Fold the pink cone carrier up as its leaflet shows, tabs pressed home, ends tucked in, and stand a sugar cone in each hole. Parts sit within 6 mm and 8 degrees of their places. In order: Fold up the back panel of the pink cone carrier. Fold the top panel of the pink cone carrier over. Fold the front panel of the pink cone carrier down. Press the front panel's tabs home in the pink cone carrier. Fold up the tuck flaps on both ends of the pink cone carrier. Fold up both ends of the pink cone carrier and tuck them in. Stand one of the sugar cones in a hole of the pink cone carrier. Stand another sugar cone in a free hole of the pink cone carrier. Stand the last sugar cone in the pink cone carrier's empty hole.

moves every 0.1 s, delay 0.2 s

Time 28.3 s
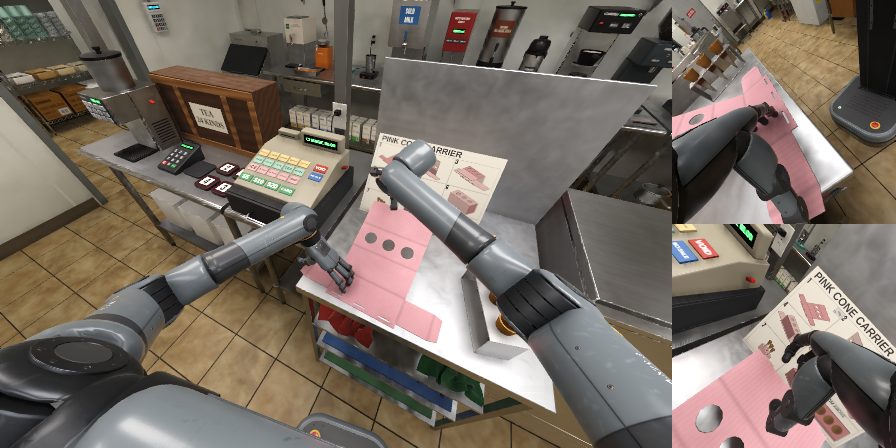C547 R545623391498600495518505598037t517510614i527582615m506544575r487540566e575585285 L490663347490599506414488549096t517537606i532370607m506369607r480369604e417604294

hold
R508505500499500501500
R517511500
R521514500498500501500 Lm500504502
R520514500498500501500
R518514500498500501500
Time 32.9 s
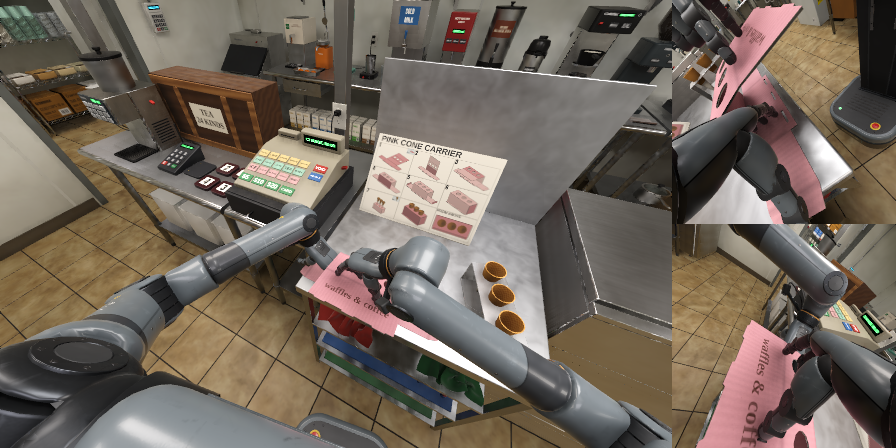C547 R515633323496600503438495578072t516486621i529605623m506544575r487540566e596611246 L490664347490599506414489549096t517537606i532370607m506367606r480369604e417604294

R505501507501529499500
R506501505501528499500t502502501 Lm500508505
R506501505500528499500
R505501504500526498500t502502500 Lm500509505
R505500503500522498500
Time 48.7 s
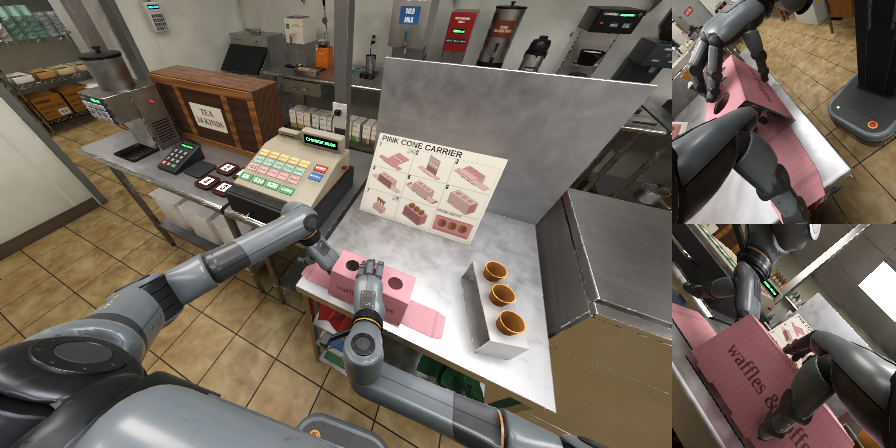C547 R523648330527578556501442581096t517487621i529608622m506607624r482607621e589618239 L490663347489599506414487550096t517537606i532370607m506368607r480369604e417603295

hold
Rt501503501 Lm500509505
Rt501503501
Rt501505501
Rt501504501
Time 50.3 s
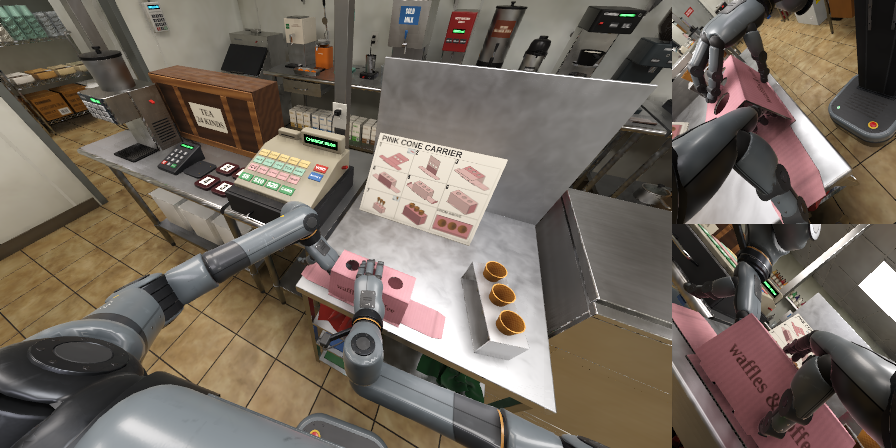C547 R523648330527578556501441581096t517491622i529609622m506607624r482607621e589618239 L490663347489599506414487550096t517537606i532370606m506369607r480369604e417603295

Ri500497501
Ri499495502
Ri499495503
Ri499494503
Ri499495502 Lm500507504
Rt501501500i500496501
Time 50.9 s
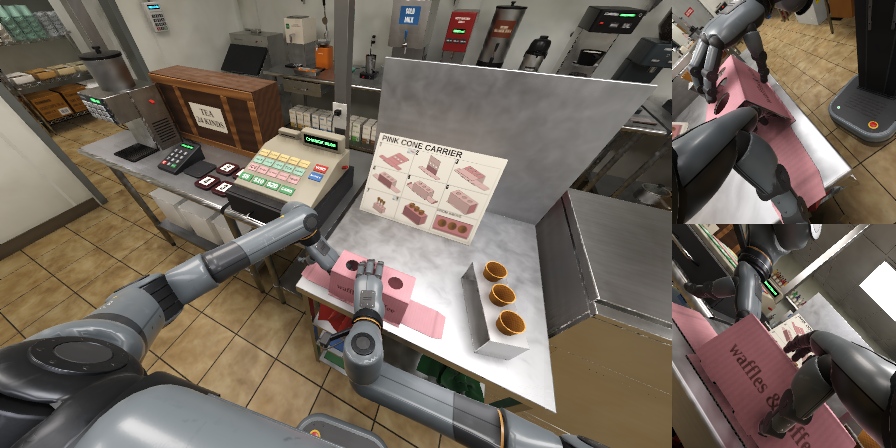C547 R523648330527578556501442581096t517491622i529608622m506607624r482607621e589618239 L490663347489599506414487550096t517537606i532370607m506369607r480369604e417603295

Ri500497501
R500503501501500499500i500496501
R500506500504500498500i500496502 Li500500499
R500507499505499497500 L500503500501500502500
R501506499503497498500i499494502 L500505500500500500500
R502504499501495499500 L499506500499500498500
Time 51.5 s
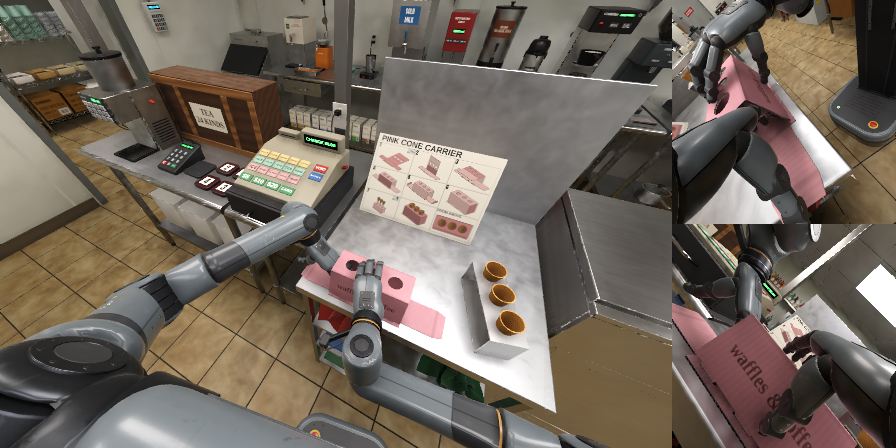C547 R523649330528575560500437578096t518491622i529609622m506607624r482607621e588619240 L490663347490599506414488550096t517537606i532371606m506370608r480369604e417603295

R502504499499495500500i499493502 L499507500498500497500m500505504
R502503499499495500500t499501500i499493502 L498508501497500497500m500504503
R502503498499494499500i499492502 L498508501497500497500
R502503498499494499500t498501500i499491502 L498507501498500498500m500503502
R503504499499495499500i499489503 L499506500i500500501
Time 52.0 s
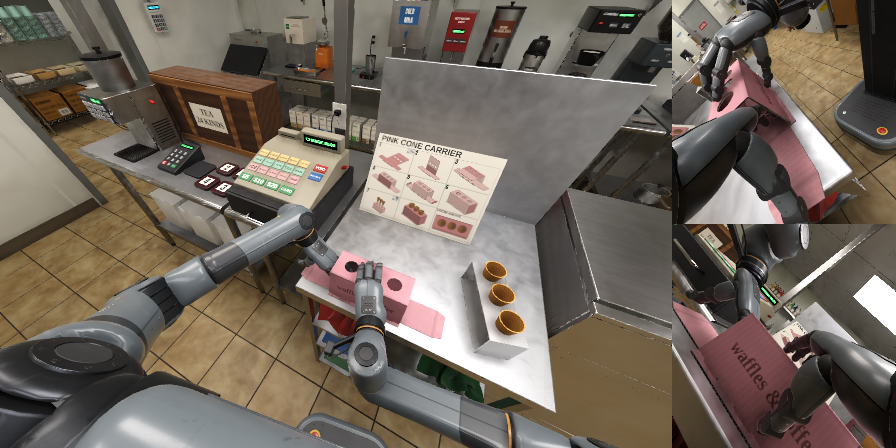C547 R523649329524574563494436577096t519491622i529608622m506607624r482607621e593616239 L490665347498600502413498550096t517537606i532370606m506371609r480369604e417605294

R503504499499495499500t497501500i499487504 L499504500m500502501
R503504498499494499500i498485504
R503505499499495499500i498483504 Lm500502501
Ri498484504 Lm500502501
R502505500498499499500t496501500i498484504
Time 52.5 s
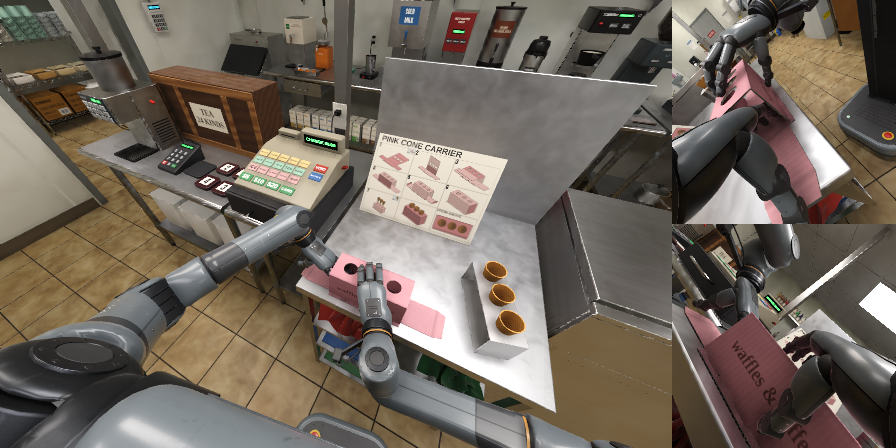C547 R524649328517573566486435575096t519491622i529606623m506607624r482607621e598614238 L490666347501600500413501550096t517537606i532370607m506370608r480369604e417605294

Lm500501501
R503506501 L500503500
Ri499486503
hold
Lm500501502
hold
Ri498485503 Lm500500501
hold
Ri498485504
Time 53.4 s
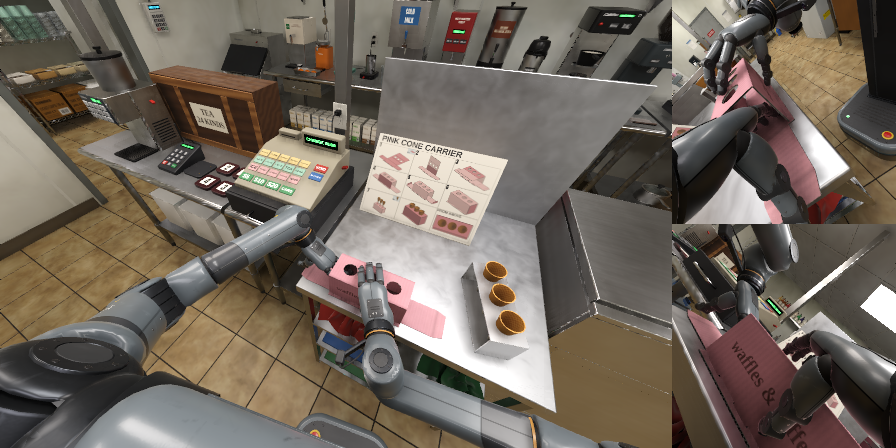C547 R524649328517573566486435575096t518491621i529605623m506607624r482607621e598613238 L490666347501600501413500550096t517537606i532370607m506369608r480369604e418605294

hold
hold
Ri498486503
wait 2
L500503500
hold
R502506501 Lm500500501
Lm500500501
Lm500499500
Lm500501500
Lm500501500
L500503500500500501500
L500502500m500501501
hold
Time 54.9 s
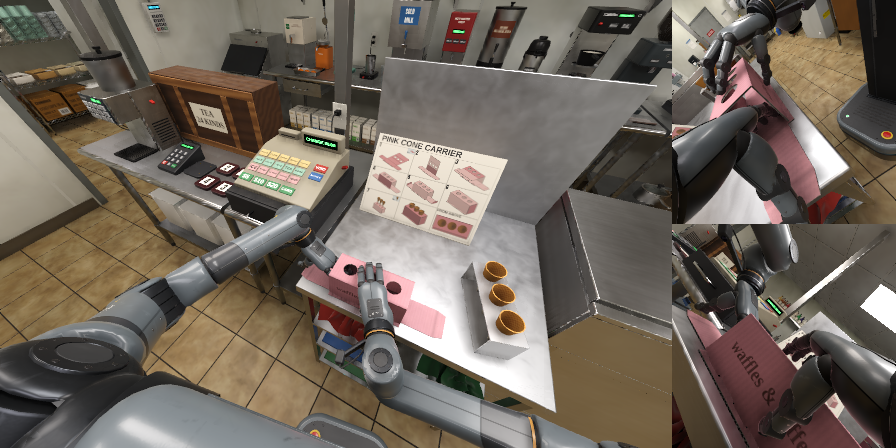C547 R524649328517573566486435575096t517491621i529605623m506607624r482607621e598613238 L490666347500600501413500550096t517537606i532370607m506368607r480369604e417605294

hold
hold
hold
Lm500501502
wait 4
Lm500502501
hold
hold
R502506501498501499500
R502506502498502499500
R502506502498502498500
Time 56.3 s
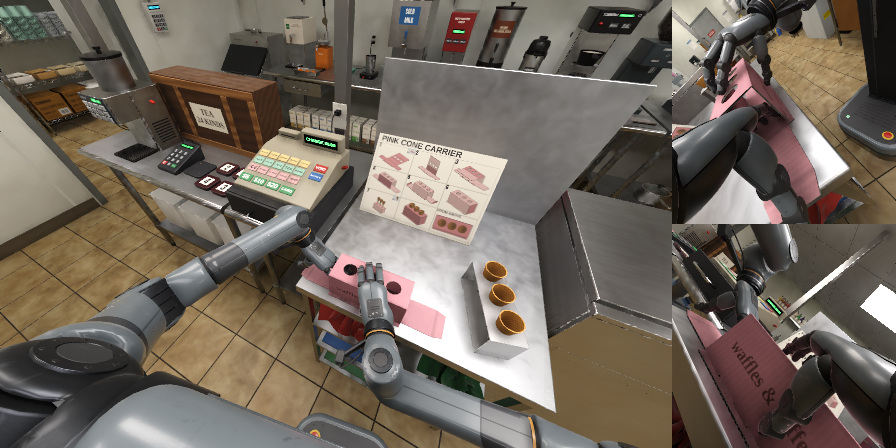C547 R524649328517573566486435575096t517491621i529605623m506607624r482607621e598614238 L490666347501600500413501550096t517537606i532370607m506369607r480369604e417605294

R502506502
R502506502498501499500
hold
R502506501
hold
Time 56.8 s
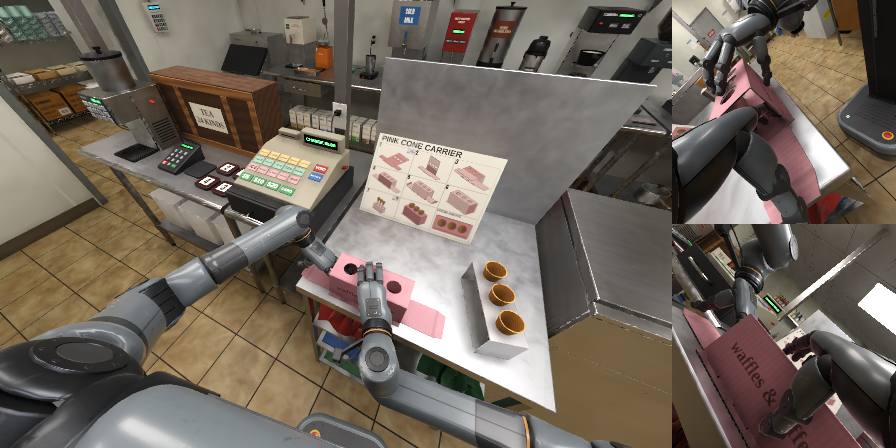C547 R524649329519573566488435575096t517491621i529605623m506607624r482607621e596615238 L490666347501600500413500550096t517537606i532370607m506369607r480369604e417605294

Rt500501500
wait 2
Lm500502501
hold
Rt500501500
Rt501501500
R502506501497499499500t501501501
R503506501497498499500
R503506501498497499500
R504507501498497499500e506494503
hold
R503507502498499499500
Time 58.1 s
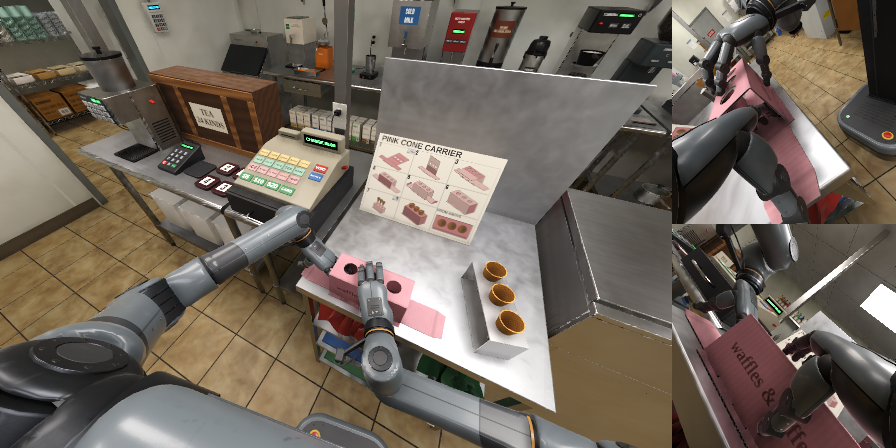C547 R524649329516573566485435575096t519490622i529605623m506607624r482607621e598613238 L490666347501600500413500550096t517537606i532370607m506369607r480369604e417605294

Rt498502500
hold
Rt498502500 Lm500502502
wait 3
Rt498502500
hold
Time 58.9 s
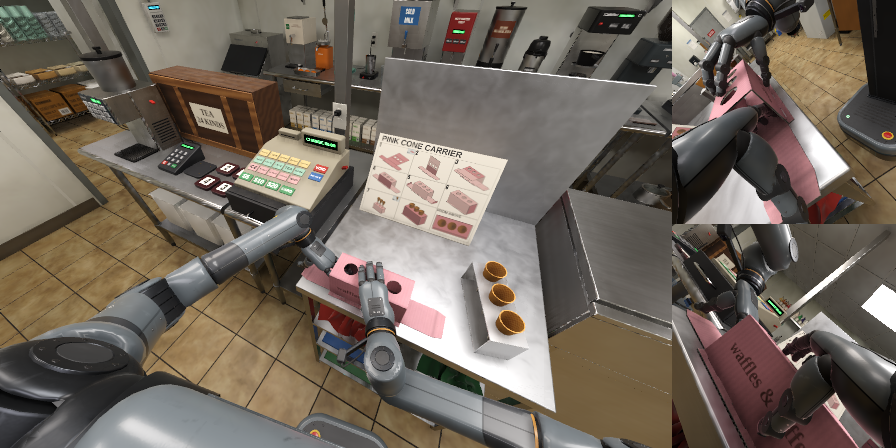C547 R524649329516573566485435575096t518490621i529604624m506607624r482607621e599612239 L490666347501600500413501550096t517537606i532370607m506369607r480369604e417605294

hold
R499504501498501498500t497502500 L498503501500501502500
R496502501 L495503503500502502500
R494502502498502499500 L494503504500503501500
R493503502498502499500t499502501 L493502504501503501500m500504502
R492503501498502499500i499488503 L492502504501503501500
R491503501 L492502504m500505503
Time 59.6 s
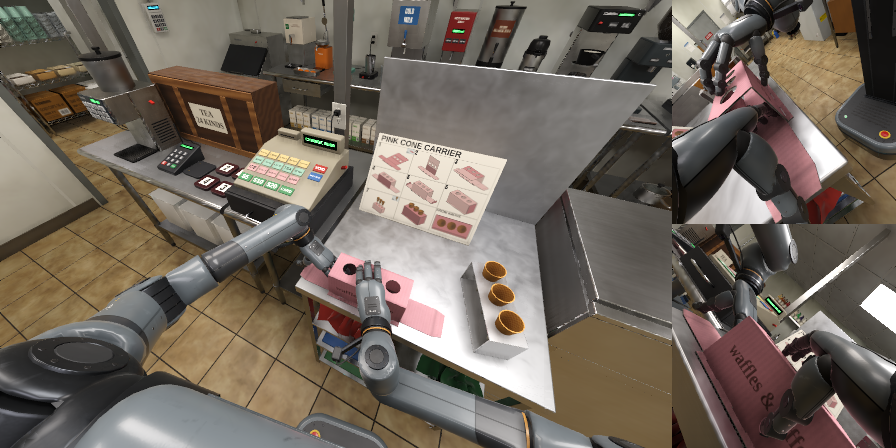C547 R522648329519573566487436576096t515491621i529602624m506607624r482607621e595614239 L488666348501600500415500553096t517537606i532370607m506367607r480369604e417604294

R494502500495501501500t501501500 L495502504500501502500m500505503
R497501499492500502500t501500500i499490502 Lm500506503
R498500499491499503500t501497500
R500497499490499504500t501496500 L496501502
R505487499485499506500t501497500e510493501 L488497506m500506503
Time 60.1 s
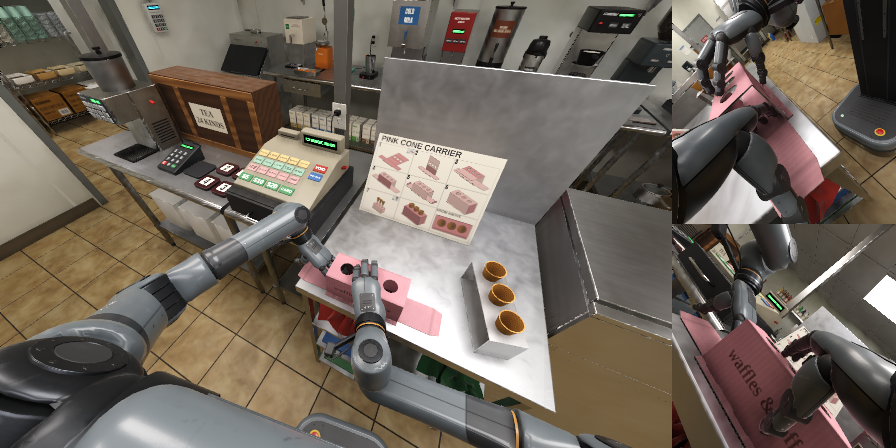C547 R520647329516579559492442581096t516490622i528599625m506607624r482607621e593616240 L486666349501600500416500555096t517537606i532370607m506368607r480369604e417604295

R512478498479498507500t500498500e517487503 L479492511m500506503
R522476496476495504500t500499500i500498500e525479504 L476488513
R530478494476491500500i501511498e532472504 L478486512m500497499
R538484490478489499500i501514497e537464499 L484485509500497500500m500495498
R543489487480488499500i501511497 L489484506499494499500
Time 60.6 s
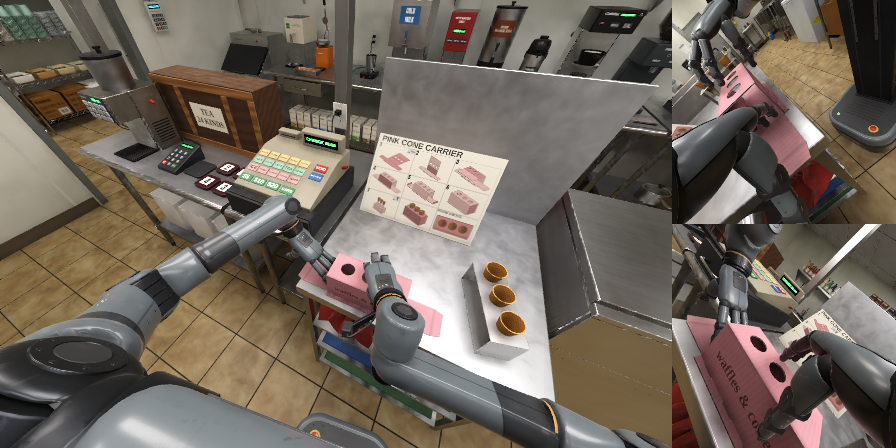C547 R529638326507596528488473595096t517487622i528595626m506607624r482607621e604607240 L477661354500600501416499554096t517537606i532370607m506373610r480369604e414600296

R547494484485486500500 L493487503499487499500
R549498481489484502500 L496492500498481498500
R548504479491483503500 L499496498498478498500
R545509479493484503500 L501497498498477498500
R537520480496488504500 L501498498498479498500
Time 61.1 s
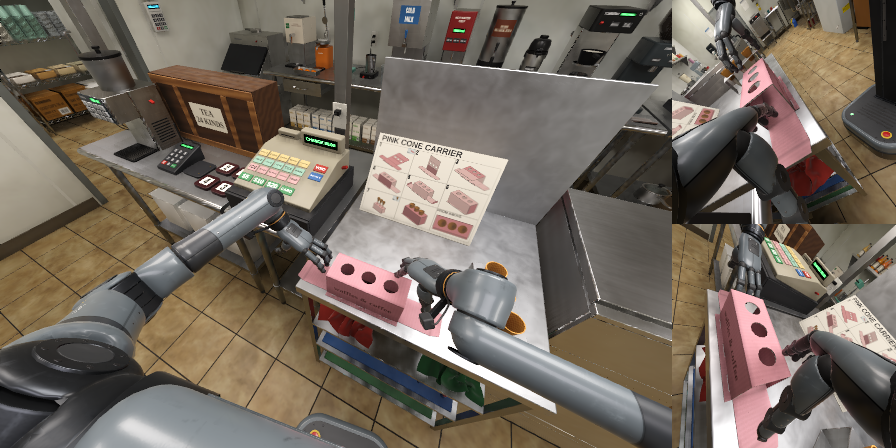C547 R553635316502600505461497592096t517487622i529604624m506607624r482607621e624581227 L473656355502600498405503530096t517537606i532370607m506369608r480369604e408600291

R527532481499491504500 L500499498499483497500
R517540483500494504500 L499500499499488498500
R509541485501496504500 L500500499499493499500
R505530490501497502500 L500500500500496500500
R502517495501498501500
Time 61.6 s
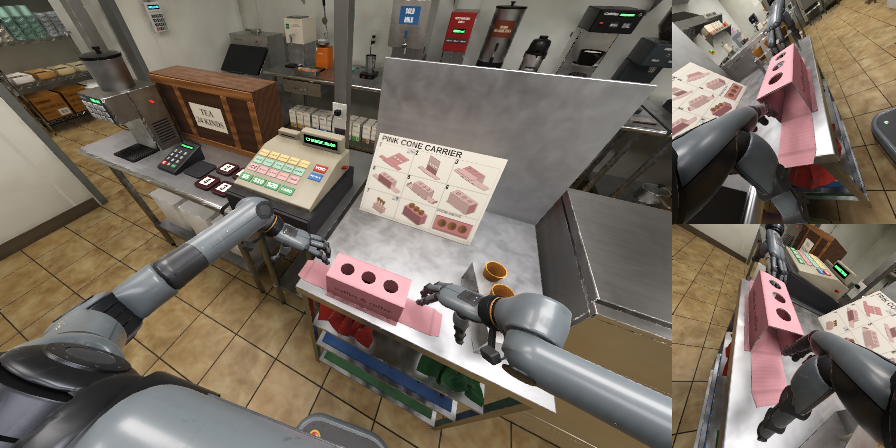C547 R566653306495600503446495584096t517487622i529603624m506607624r482607621e627573216 L474655354506600497400506501096t517537606i532370607m506369608r480369604e404601284

R500506498
hold
R500500500
hold
hold
Lt500498502i499503503m500507503r500501501
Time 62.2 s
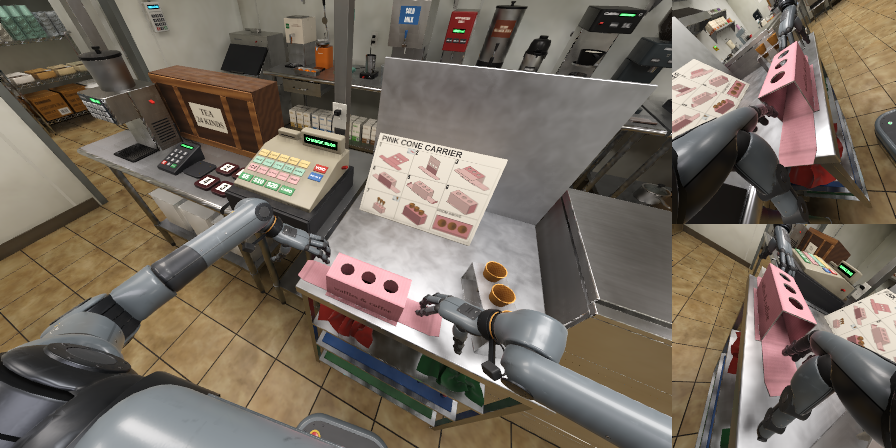C547 R566656305494600503445494583096t517487622i529603624m506607624r482607621e627574215 L474655354506600497400506501096t517537606i532370607m506369608r480369604e403602283

Lt500492508i499511510m500539507r502518507
Lt500483513i498517513m500572491r506564504
Lt500480513i498517512m500572468r507581478
Lt500484508i498515508m500545461r505564455
hold
Lm500505491
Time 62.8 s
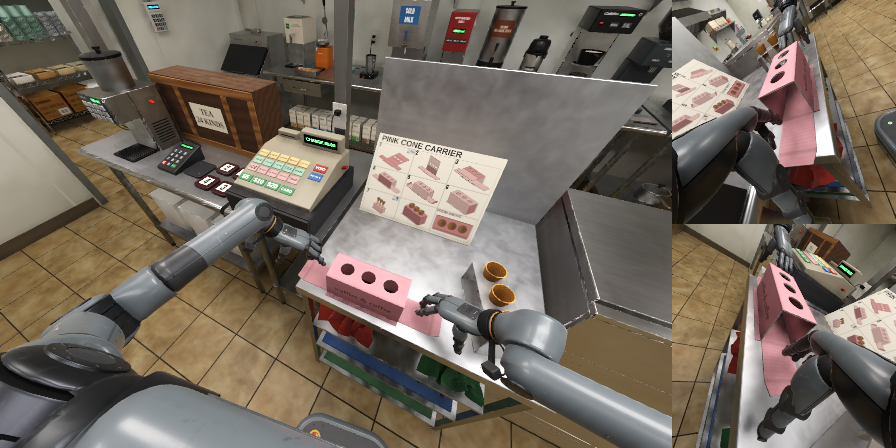C547 R566656305494600503445494583096t517487622i529603624m506607624r482607621e627574215 L474655354506600497400506501085t517519619i530388621m506448591r486445597e403602283

Lm500501498r500501494
Lr500500498
Rm500493501r500498501
Rm500467495r502478501
Ri500502499m500444474r505447487
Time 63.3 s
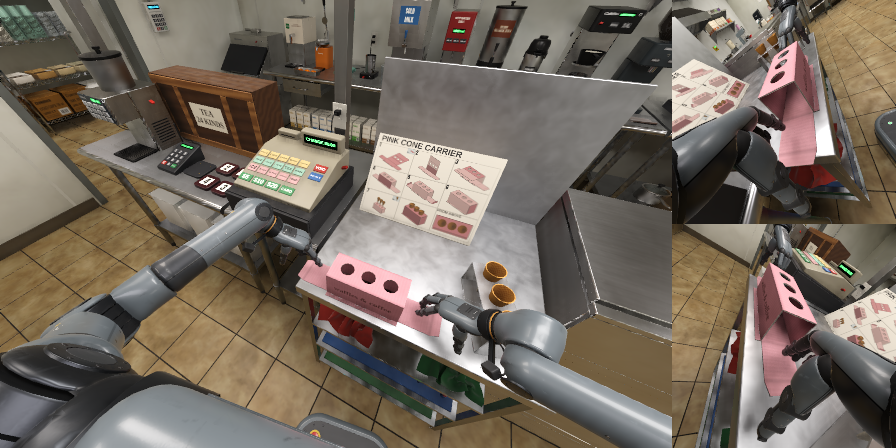C547 R566656305494600503445494583096t517487622i529603624m506602625r482605621e627574215 L474655354506600497400506501071t517513622i529394623m506456575r487460567e403602283

Rm500449457r505441461
Rm500473462r502460448
Rm500492479r500486461
Rm500498493
Rm500499495r500500495
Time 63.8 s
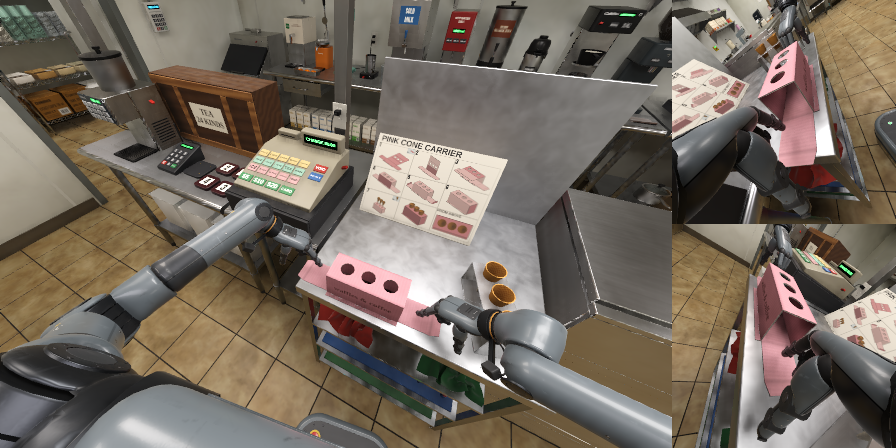C547 R566656305494600503445494583069t517487622i529601625m506545580r487540572e627574215 L474655354506600497400506501071t517513622i529394623m506456575r487460567e403602283

Rt500502501i500499500m500500496 Lt500497501i499508502
R501501501500501500500t500508502i499494500 L500502499t500492502i499513502
R502503501500502501500t500512502i499491500 L500504498500500499500t500488502i499515499
R502504501t500513501i499492499 L500504498499499499500t500490501i499511496
R502503501500501501500i499492493 L500504498t500490498i499510490
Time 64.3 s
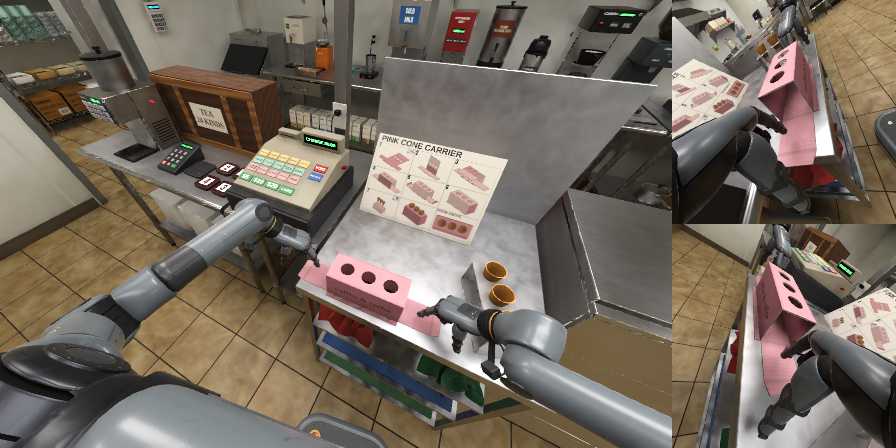C547 R567657306493600503447493584056t517496624i528592626m506544575r487540567e627575214 L474656354507600497400507500053t517503624i528410624m506456575r487460567e403602282

R503503502500501501500i499490488 L500504498500499499500t500490492i499512485
R503504502500501501500t500503495i500489485 L499504498500499499500t500489487i499510489
R502504501501502501500t500508490i499490490 L499504498t500489486i499510494
R501503501t500511484i499490495 L500505498499499499500t500490491i499509499
R502503501500501501500t500510488i499490499 L500505498t500489496i500506500
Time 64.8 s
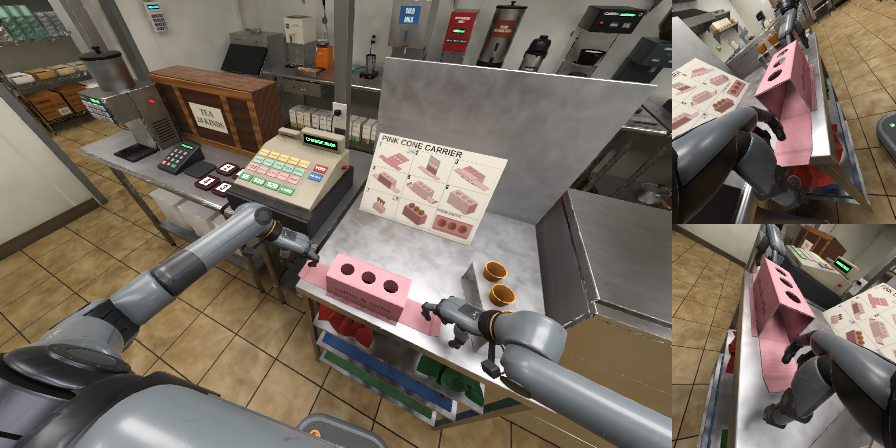C547 R568658306492600504448492585037t517507620i527577610m506544575r487540567e626576214 L474658353508600496400508499030t517487612i526426609m506456575r487460567e403603281

R503504501500501501500t500509493i500495500 L499504498500499499500t500490499i500504500
R503504501500502501500t500510498i500497500 L499504498t500498499i500502499m500500499
R501504501t500502499 L500504498500499499500t500502500i500501500m500500499
R502503501500501500500t500501499i500496498m500500498r500500498 L500505498t500499500m500500501
R502503501500501501500t500501500i500499500m500499500r500500499 L500505498499499499500t500497500m500500501
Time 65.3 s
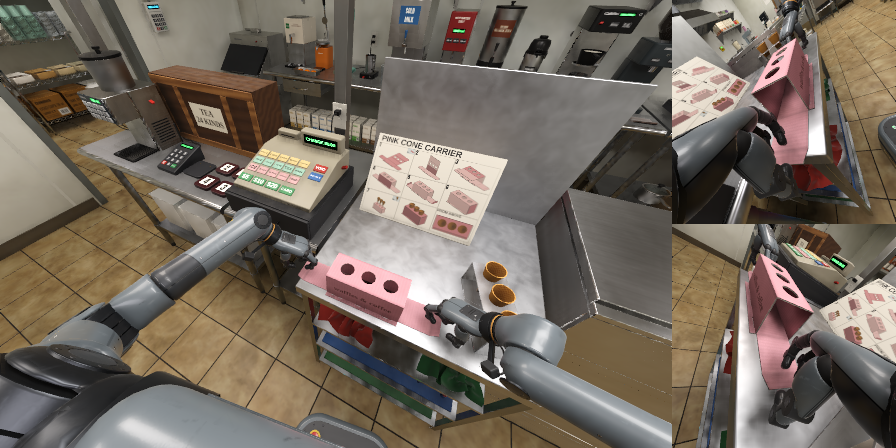C547 R569660307490599504451491587017t517522608i526568609m506544575r487540567e626578214 L474660352510599496401510497017t517478608i526433609m506456574r487460567e403604280

R502504502500502501500t500503500m500500501 L500504498t500498499i500502499m500500499
R502505502t500503500m500500501r500500501 L500505498500499500500t500496499i499505498m500500497r500500497
R501509501t500502499i500498499m500500499r500501500 L500509498500499500500t500499500i500499500m500501500r500500499
R499512500t500502500i500501500m500500499r500500501 L501512499i500498501m500500501r500500501
R497509501i500501500 L503509499
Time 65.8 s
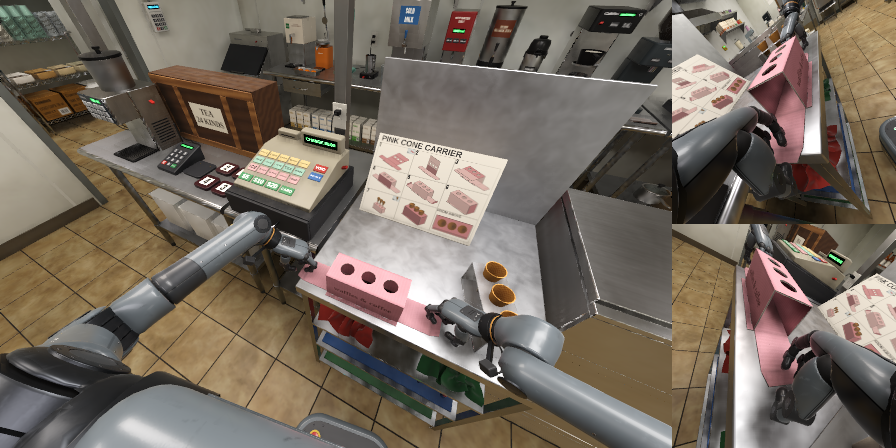C547 R570663308489599505453491588014t517524607i526566609m506544575r487540566e625580214 L474664351511599495401511495011t517474607i526436608m506456573r487460565e404605278

R495504502m500500501 L505503498r500500501
R495502502 L506501497
R495501502500500499500 L506501497501500501500
R496500502498500495500 L504500498503500505500
R496500502496500491500t501500501 L504499499504500509500
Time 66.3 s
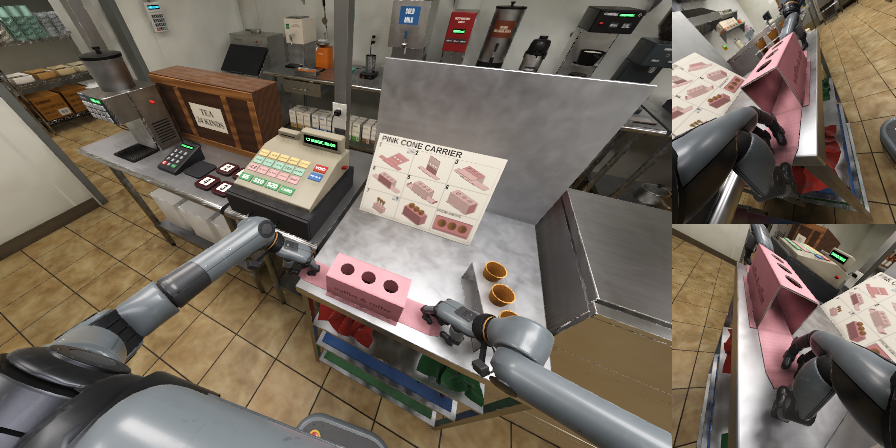C547 R568665309490599504453491588013t517525607i526567609m506544575r487540567e624583215 L476666350510599496401510495013t517475608i526434609m506456575r487460567e405606279

R496499502495500490500 L503499499505500511500i500498500
R497498502495500489500i500501501 L503499499505500511500t501498499
R497498501495498489500 L503498499505500511500i500498501
R496497501494495490500t502502499i500502502 L503497498505500511500t502498499
R495497501493494489500 L504497498505500511500
